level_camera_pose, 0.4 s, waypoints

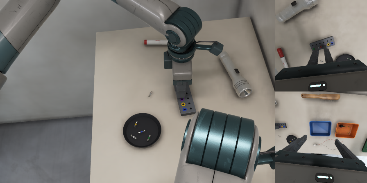R 56 589 141, 0 100 0, -3 0 -100, 128. L 47 791 520, 0 100 0, -3 0 -100, 22. Camera 1681, -8 83 55, 99 10 0
R514647285500600500497500400128 L512698380500600500497500400022

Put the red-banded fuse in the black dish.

L512700380500600500497500400022
